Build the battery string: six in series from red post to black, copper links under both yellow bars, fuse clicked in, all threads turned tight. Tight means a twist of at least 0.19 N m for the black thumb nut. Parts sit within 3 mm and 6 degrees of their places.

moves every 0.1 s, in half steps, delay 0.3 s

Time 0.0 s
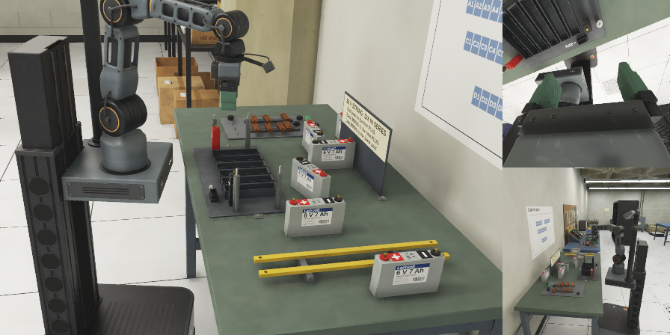C525 R494610583500600500500500400094e418558622

hold
R500494500
R500482500e500482500
R500466500e500464500
R500452500e500454500
R500446500e500456500
R500450500e500458500
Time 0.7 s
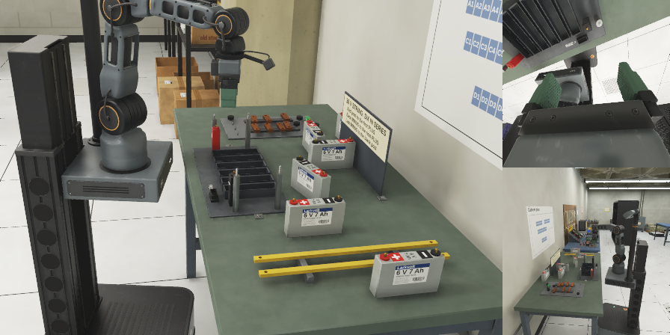C525 R494606583500600500500500400094e418555622

R500458500e500458500
R500460500e500458500
R500460500e500458500
R500470500e500458500
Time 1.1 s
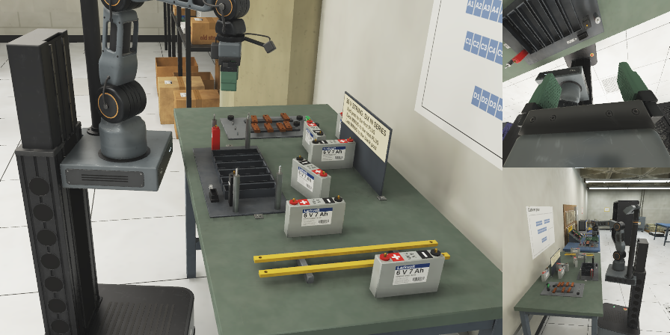C525 R494596583500600500500500400094e418546622

R500486500e500472500
hold
R500500500
hold
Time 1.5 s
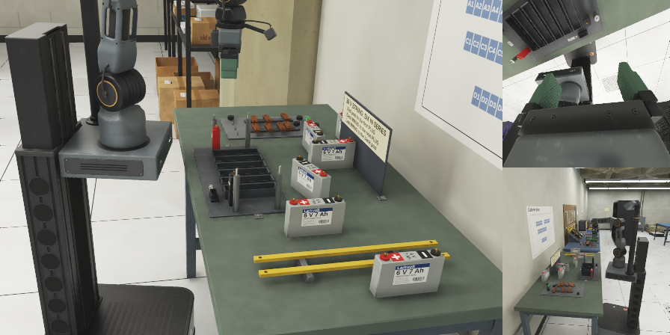C525 R494590583500600500500500400094e418537622

hold
R502502501500498500460
R508506502500494500500
R519518505500482500500
R533532509500468500500
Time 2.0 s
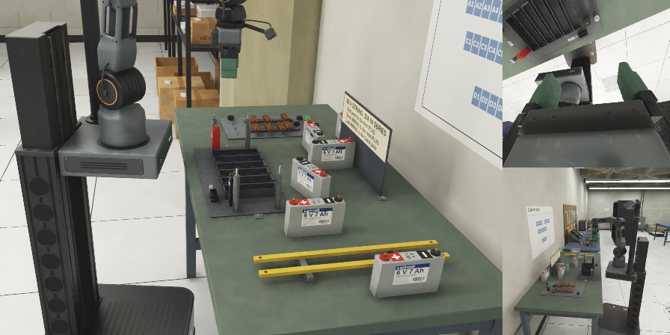C525 R494590583500600500500500400094e418538622

R548550515500452500500
R559564519500442500500
R567572521500434500500
R569574521500430500500
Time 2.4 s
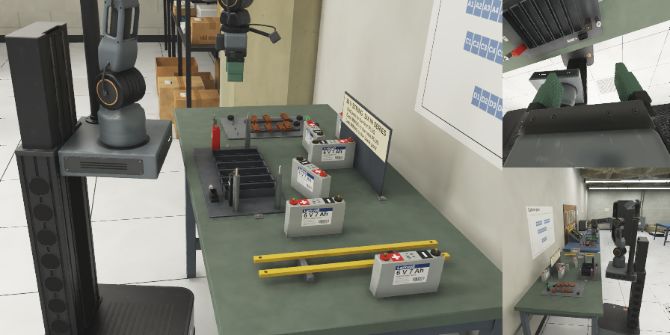C525 R499595585500600500517500401076e423538620

R571574522500430500500
R571574520501430498500
R571574520501428498500
R573576522500428500500
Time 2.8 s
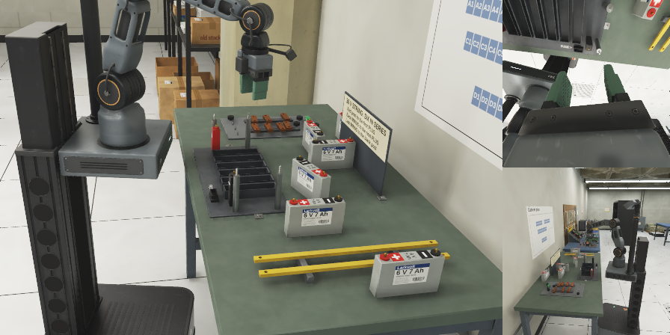C525 R515612590499600500567500425054e437542617

R573574522500430500500
R573576522501430498500
R571576520501428498500
R571574520500428500500
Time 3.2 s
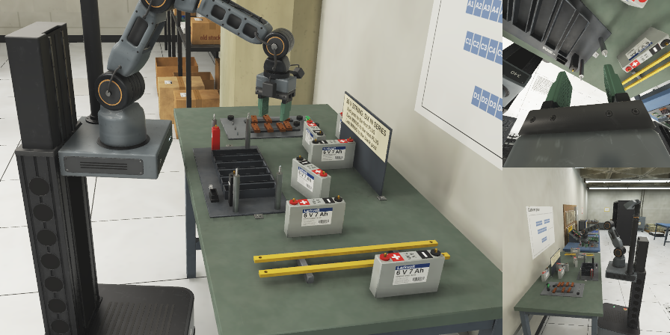C525 R530628595499600500595501468054e453550615

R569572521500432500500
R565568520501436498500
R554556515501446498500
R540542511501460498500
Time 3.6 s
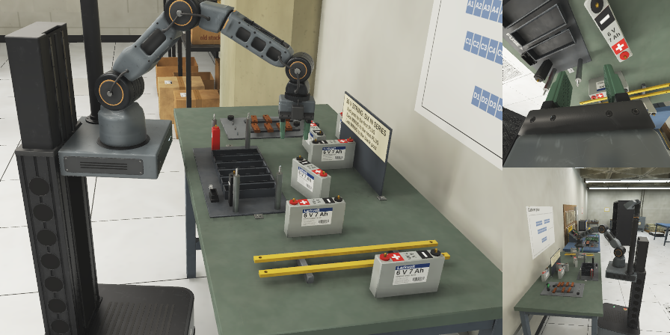C525 R543642599499600500599501514054e467562615

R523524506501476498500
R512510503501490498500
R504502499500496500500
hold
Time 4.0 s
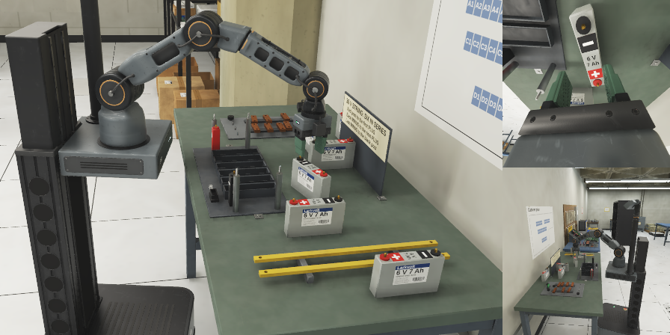C525 R553653603499600500588500547054e475572615

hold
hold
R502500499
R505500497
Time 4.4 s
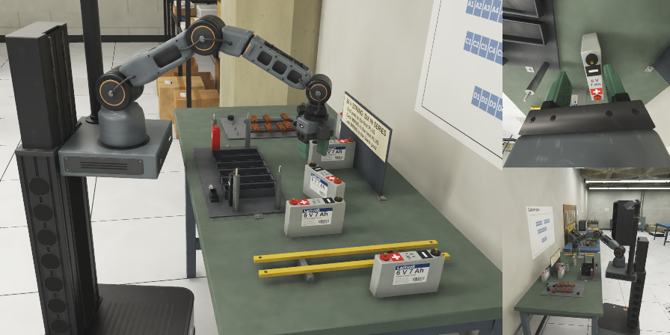C525 R554654603500600500586500550054e476573615

R510500488
R519500478
R528500468
R533500464
R528500466
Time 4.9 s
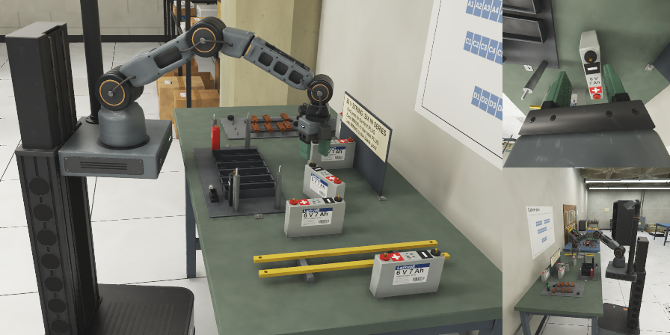C525 R556654601500600500586500550054e477576614

R522500475
R514500485
R508500492
hold
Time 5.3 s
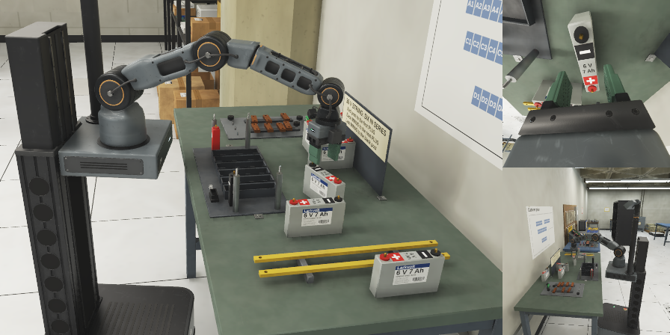C525 R562654594499600500586500550054e481584610

hold
hold
R500504500
R500510500
R501526498500502500500
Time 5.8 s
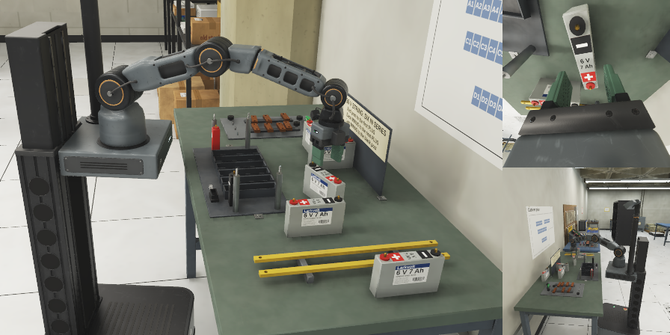C525 R563654593500600500586500550054e482586610

R501542498
R500552500
R500550500
R500542500
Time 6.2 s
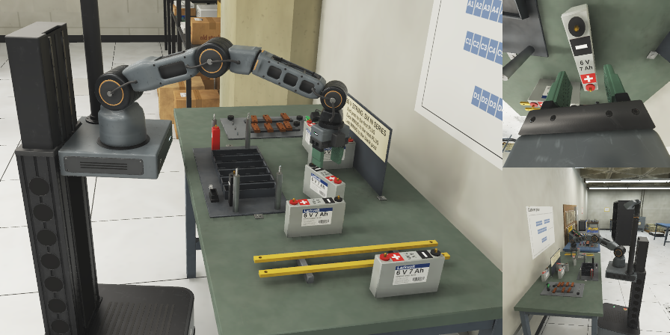C525 R563657593500600500587500550054e483588610

R500532500501500498490
R500520500
hold
R500502500
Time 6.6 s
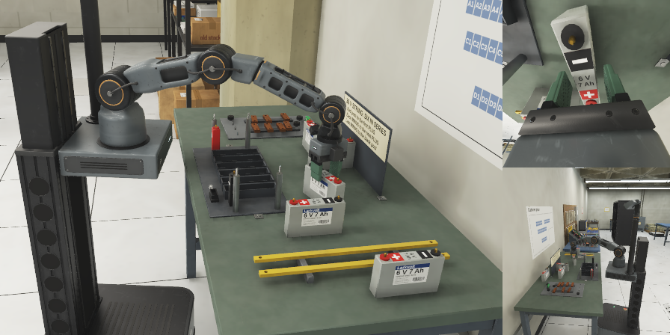C525 R563667593500600500587500549054e484592609

R500500500500500500460
R500500500500500500460
R500500500500500500465
hold
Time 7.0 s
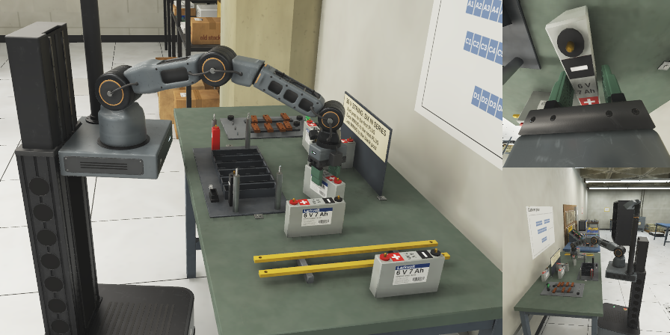C525 R563669593500600500587500549040e484593609

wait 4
R500496500
R500490500
R497476503500502500500
R493458509500506500500
R481442522498516499500
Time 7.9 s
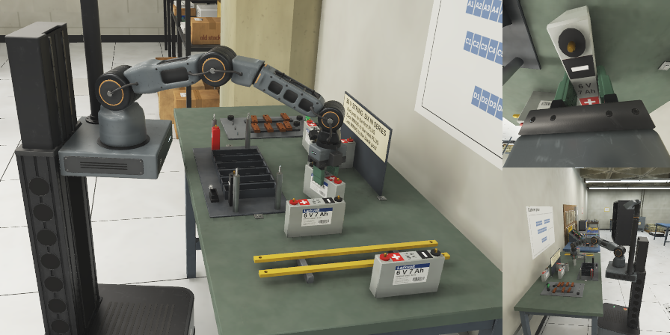C525 R563669593500600500587500549034e484592609

R467434535498526499500
R450444552500538500500
R439456564502548501500
R430468572502554501500
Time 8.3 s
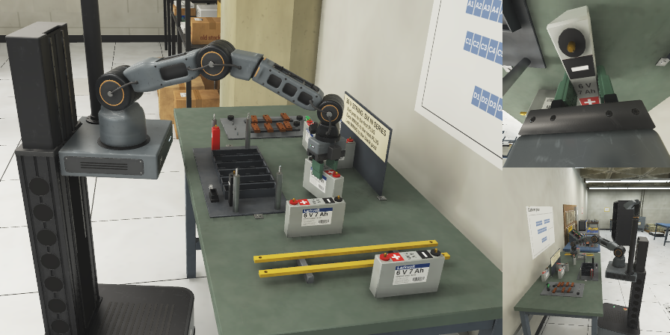C525 R560662596500600500591500542034e480582612

R430472572500556500500
R430478572500556500500
R430480574500556500500
R429484576500556500500
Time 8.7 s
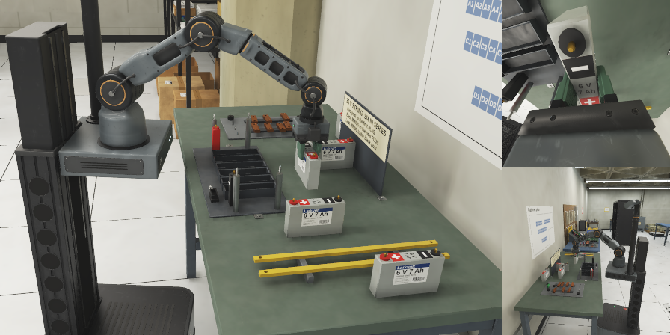C525 R546655611500600500600500502034e471565619

R429488576500556500500
R430492574502558501500
R430492574502558501500
R430492574500556500500
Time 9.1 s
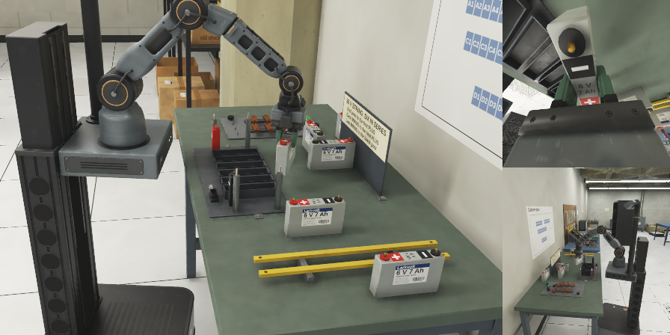C525 R530653626501600500592499461034e460554626

R430492574500556500500
R430494574500558500500
R430494572500556500500
R435496569502552501500
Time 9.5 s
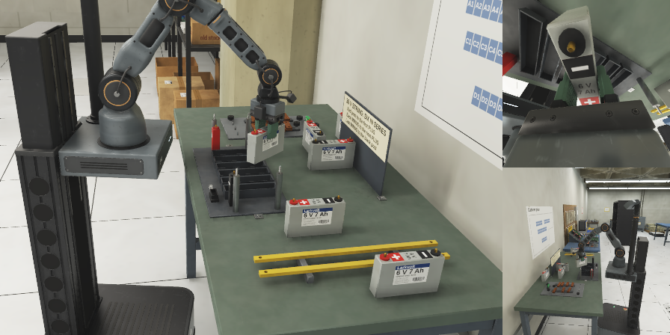C525 R515653642501600500568499427034e450548632

R441500562502548501500
R453506549500540500500
R467508535500528500500
R484504518500514500500
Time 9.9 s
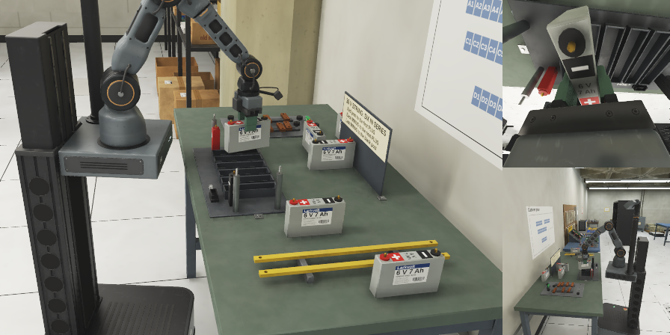C525 R502653655501600500538500408034e443545636

R494498507
R498496501500502500500
hold
hold
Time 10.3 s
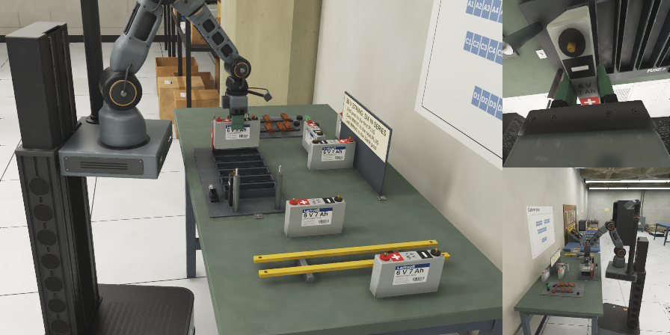C525 R496656661501600500522500402034e442545638

hold
R500494500
R500498500
R499508502502500501500
R498518501
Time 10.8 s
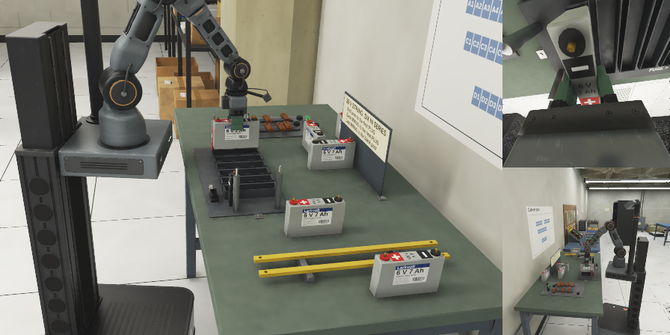C525 R496656661501600500521500402034e442545639

R498528499
R498532499
R498530499
R500522500
